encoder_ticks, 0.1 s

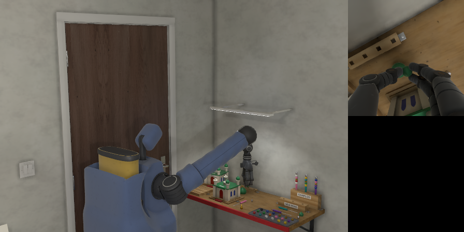R joints 120 18 -126 78 -71 33 -91, 913 -142 79, 0 0 -100, -55 -84 0, 12, tips 0 -18 176, 15 16 177, -15 17 178. Torso joints 462. Base. Camera -1581 -1869 1049, 71 69 -16, 70 -72 -1
3417,2255,612,2931,1238,2425,1010,12,0,-18,176,15,16,177,-15,17,178,462,0,0,2048

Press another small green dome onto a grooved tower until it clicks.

3444,2251,641,2970,1215,2435,1047,0,0,5,165,15,0,171,-15,-1,170,462,0,0,2048
